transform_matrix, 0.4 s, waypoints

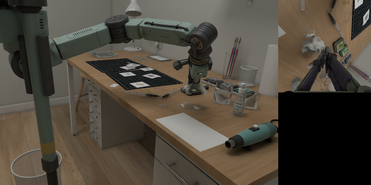R 440 -578 831, 59 3 -81, 77 28 58, 2. Camera -454 -579 1101, 91 23 -34, 25 -97 4
matrix: -0.244 0.768 0.592 0.440 0.960 0.278 0.035 -0.578 -0.138 0.577 -0.805 0.831; gripper: 0.002

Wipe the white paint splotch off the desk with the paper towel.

matrix: -0.219 0.773 0.595 0.440 0.969 0.244 0.039 -0.571 -0.115 0.585 -0.803 0.826; gripper: 0.005
